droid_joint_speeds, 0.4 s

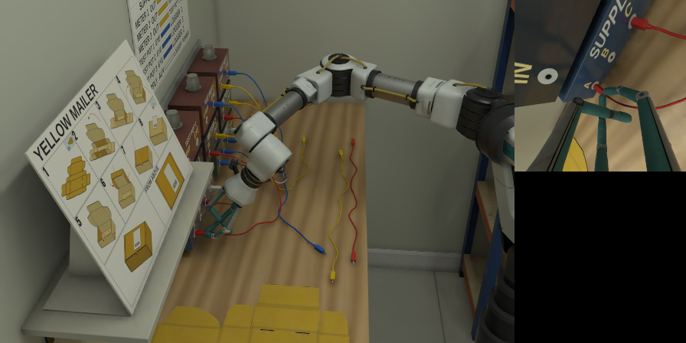R joints 102 54 -99 94 -123 69 71, 729 -327 64, 56 -24 -79, -73 31 -61, 38, tips 0 53 154, 8 9 199, -6 9 199. Torso joints 261. Base. Camera 891 945 1038, -20 -82 -53, -97 25 -3

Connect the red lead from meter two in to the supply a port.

[0.00, 0.01, 0.00, 0.04, -0.02, 0.02, 0.03, 0.82, 0.000, 0.000, 0.000, 0.000, 0.003, 0.002, 0.000, 0.000, 0.000, 0.000, 0.000, 0.000, 0.000]
